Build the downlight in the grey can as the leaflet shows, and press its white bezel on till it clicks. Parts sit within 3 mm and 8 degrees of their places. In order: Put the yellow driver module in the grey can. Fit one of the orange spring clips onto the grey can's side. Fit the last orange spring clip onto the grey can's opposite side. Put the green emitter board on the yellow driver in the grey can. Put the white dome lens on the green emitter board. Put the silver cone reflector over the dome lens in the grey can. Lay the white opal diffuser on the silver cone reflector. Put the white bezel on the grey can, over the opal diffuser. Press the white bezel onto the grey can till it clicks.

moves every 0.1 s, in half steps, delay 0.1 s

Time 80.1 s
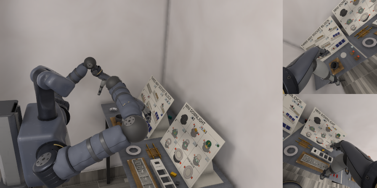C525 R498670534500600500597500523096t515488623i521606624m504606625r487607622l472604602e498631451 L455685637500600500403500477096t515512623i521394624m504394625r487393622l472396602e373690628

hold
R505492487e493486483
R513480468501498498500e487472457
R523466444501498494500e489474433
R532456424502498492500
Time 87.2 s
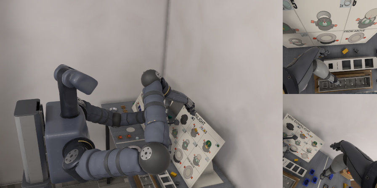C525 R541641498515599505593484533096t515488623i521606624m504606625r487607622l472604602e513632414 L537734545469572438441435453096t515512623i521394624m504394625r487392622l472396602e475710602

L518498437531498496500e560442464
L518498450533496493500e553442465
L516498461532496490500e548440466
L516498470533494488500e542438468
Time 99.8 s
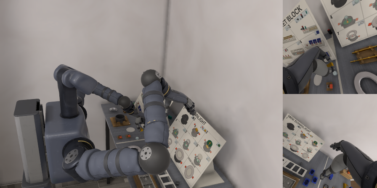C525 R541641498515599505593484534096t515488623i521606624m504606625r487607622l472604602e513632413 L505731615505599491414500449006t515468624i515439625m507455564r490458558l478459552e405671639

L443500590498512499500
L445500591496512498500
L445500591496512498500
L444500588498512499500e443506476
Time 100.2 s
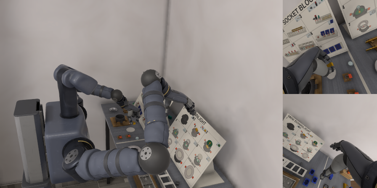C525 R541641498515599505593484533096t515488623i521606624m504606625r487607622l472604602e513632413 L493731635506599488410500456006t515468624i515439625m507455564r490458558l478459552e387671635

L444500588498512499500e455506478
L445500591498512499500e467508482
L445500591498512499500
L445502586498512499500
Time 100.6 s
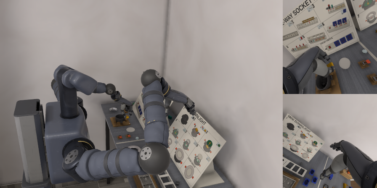C525 R541641498515599505593484534096t515488623i521606624m504606625r487607622l472604602e513632413 L481731654506599486407500464006t515468624i515439625m507455564r490458558l478459552e379672631

L453502570498510499500
L464502554497508501500
L480502533
L491502516500502500500
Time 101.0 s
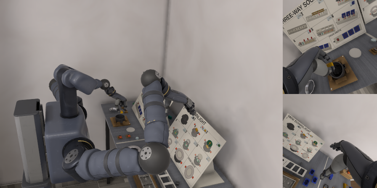C525 R541641498515599505593484534096t515488623i521606624m504606625r487607622l472604602e513632413 L473732667506599484405500469006t515468624i515439625m507455564r490458558l478459552e379672630

L497502505
hold
hold
hold
hold
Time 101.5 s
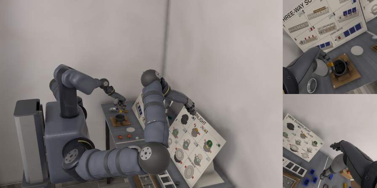C525 R541641498515599505593484533096t515488623i521606624m504606625r487607622l472604602e513632413 L472732669505598484405500470006t515468624i515439625m507455564r490458558l478459552e379673631

L500500487492502498500
L501504473482500495500
L500508470480500494500
L499514477484500496500
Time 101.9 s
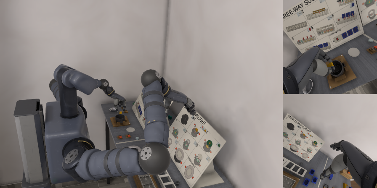C525 R541641498515599505593484533096t515488623i521606624m504606625r487607622l472604602e513632413 L472733664508596474404500471006t515468624i515439625m507455564r490458558l478459552e378673630

L499522486490500497500
L499530493
L501534498
L502534501
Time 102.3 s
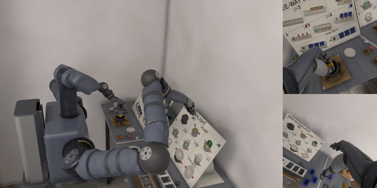C525 R541641498515599505593484533096t515488623i521606624m504606625r487607622l472604602e513632413 L472739662509595470404500471006t515468624i515439625m507455564r490458558l478459552e379673631

L502524501
L502514501
L498506499
L496504500
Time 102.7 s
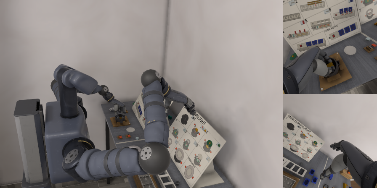C525 R541641498515599505593484533096t515488623i521606624m504606625r487607622l472604602e513632413 L472742663509595470404500471006t515468624i515439625m507455564r490458558l478459552e380673631

hold
L498504504
L500502504
L500502504
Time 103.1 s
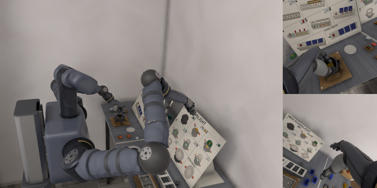C525 R541641498515599505593484533096t515488623i521606624m504606625r487607622l472604602e513632413 L472743663509595470404500471006t515468624i515439625m507455564r490458558l478459552e381673631

hold
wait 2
L500500500t500497499i501504499
L500498500t499500500i500499500
L500496500t500501500i500498500
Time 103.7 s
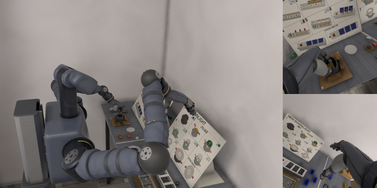C525 R541641498515599505593484533096t515488623i521606624m504606625r487607622l472604602e513632413 L472743663509595470404500471006t516468624i516439625m507455564r490458558l478459552e381673631

L500492500t500503500i499497500e498506499
L500486500t500503500i499497500e496506498
L500478500t500503500e495502497
L500468500t500501500i500498500m500500502r500501502l500501501e493500496
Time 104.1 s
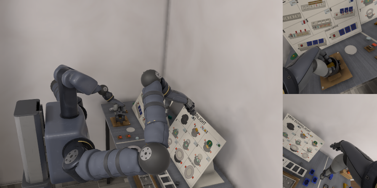C525 R541641498515599505593484533096t515488623i521606624m504606625r487607622l472604602e513632414 L471741663509595470404500471010t515471624i515436626m507455564r490458558l478459552e380674631

L500462500502500501500t500501500l500501502
L500468504511500501500m499499504r500502503l501502503
L499478506522500505500m499501506r500502503l501501505
L497488510528498506500r500502503
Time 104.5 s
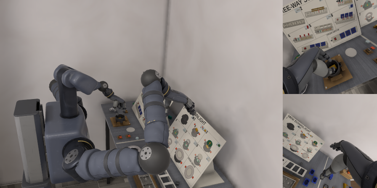C525 R541641498515599505593484533096t515488623i521606624m504606625r487607622l472604602e513632414 L471734664508597476404501470012t515472624i515434626m506455567r490460560l479461555e377673630

L499494511531500505500m500501504r500500502
L498498508528500503500r500500502l500500502
L499500506522500505500m500500502
L500500504514500503500m500500502r500500502
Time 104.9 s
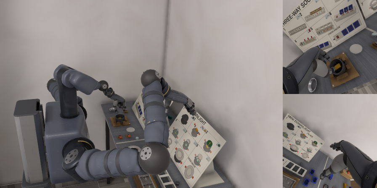C525 R541641498515599505593484533096t515488623i521606624m504606625r487607622l472604602e513632414 L471733667505600494404503471012t515472624i515434626m506457572r490461563l479461558e375672629

L501500503506500501500r500499501
Lr500499501
Lr500499501
hold
hold
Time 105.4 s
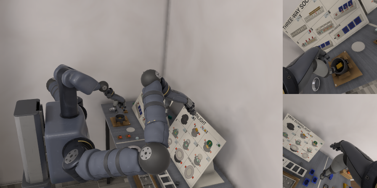C525 R541641498515599505593484533096t515488623i521606624m504606625r487607622l472604602e513632414 L471733668503600501404503471012t515472624i515434626m506457574r490460566l479461559e375672628

hold
L501504494494500499500t500495500i500506500
L503508490486500497500
L504514488478500495500i501506500
L504520484472500494500t500496500i501506500
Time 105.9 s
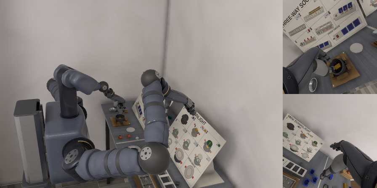C525 R541641498515599505593484533096t515488623i521606624m504606625r487607622l472604602e513632414 L471735666505599491405503470005t515467624i516439626m506457574r490460566l479461559e376672629

L504522484469500495500t500496500
L504522484471500496500
L504520488476500494500t500497499i500504498
L502518492484500496500t500499500i500500499
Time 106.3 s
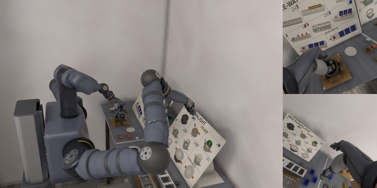C525 R541641498515599505593484533096t515488623i521606624m504606625r487607622l472604602e513632413 L472740662509595471405500470000t516463624i516445625m506457574r490460566l479461559e379673631

L501512494492500498500i500499500
L502508496
L501506498
L501506498t500499500
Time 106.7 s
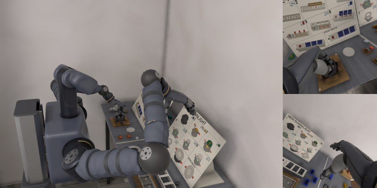C525 R541641498515599505593484533096t515488623i521606624m504606625r487607622l472604602e513632413 L473742661510594467405500470000t515463624i516444625m506457574r490460566l479461559e380673631

hold
L500502500
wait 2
L499500502
L498502504
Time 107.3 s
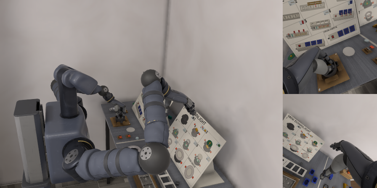C525 R541641498515599505593484533096t515488623i521606624m504606625r487607622l472604602e513632414 L473742661510594468405500470000t516462624i516444625m506457574r490460566l479461559e380673631

L498502504
L498500504
L498500504t499501500
L500498504
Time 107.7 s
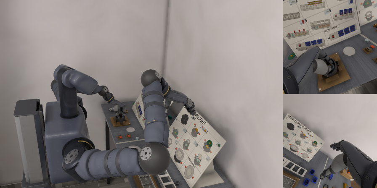C525 R541641498515599505593484533096t515488623i521606624m504606625r487607622l472604602e513632414 L472743662510594468405500470000t516462624i516444625m506457574r490460566l479461559e381673631

L500490504504500500500
L498478504512500502500
L496474503522500505500
L497476501530500507500e479496489
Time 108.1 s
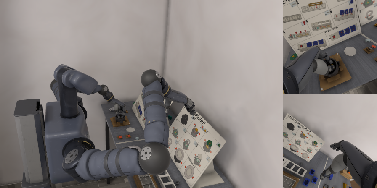C525 R541641498515599505593484533096t515488623i521606624m504606625r487607622l472604602e513632414 L472740663509596473405501470000t515463624i516444625m506457574r490460566l479461559e379673630

L499478502535500507500e481494490
L500478504533500506500e484492491
L496480512524500506500e489492494
L494484520516500504500e496502495
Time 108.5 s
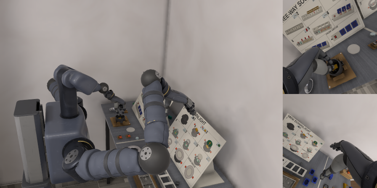C525 R541641498515599505593484533096t515488623i521606624m504606625r487607622l472604602e513632414 L472735664504600496405503470000t515463624i516444625m506457574r490460566l479461559e375671629

L495490518e498504499
L496496512
L498500504500500500500
L500498500
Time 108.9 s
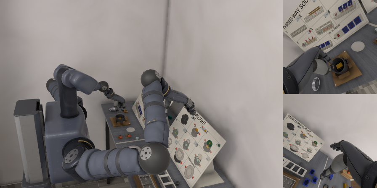C525 R541641498515599505593484534096t515488623i521606624m504606625r487607622l472604602e513632413 L470734668503600501404503471000t515463624i516444625m506457574r490460566l479461559e375672628

hold
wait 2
R500498500 L500498500
R500492500e500492500 L500492500e500490500
R500482500e500482500 L500482500e500478500
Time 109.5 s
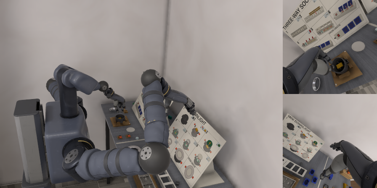C525 R541641498515599505593484533096t515488623i521606624m504606625r487607622l472604602e513631414 L470733668503600501405503471000t515463624i516444625m506457574r490460566l479461559e375671628

R498470499e500470500 L500472500e500468500
R498462499e500462500 L500462500e500462500
R500456500e500456500 L500454500e500458500
R500448500e499454502 L500446500e498456499
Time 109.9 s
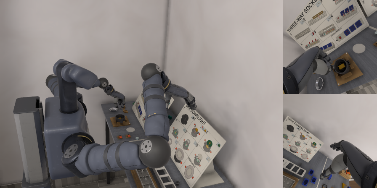C525 R541633498515599505593484533096t515488623i521606624m504606625r487607622l472604602e513624414 L470725668503600501404503471000t515463624i516444625m506457574r490460566l479461559e375664628

R500450500e499456502 L500448500e498458499
R500456500e500458500 L500456500e498460499
R501456498e500458500 L500456500e500458500
R501458498e500458500 L500460500e500458500
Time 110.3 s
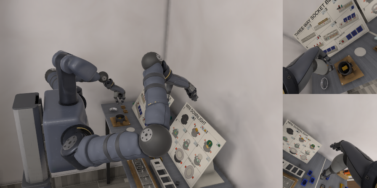C525 R541622498515599505593484533096t515488623i521606624m504606625r487607622l472604602e513614414 L471714668503600501405504470000t515463624i516444625m506457574r490460566l479461559e375655628

R500460500e500458500 L499460497e500458500
R500458500e500458500 L500456500e500458500
R500458500e500458500 L500458500e500458500
R500458500e500458500 L500458500e500458500
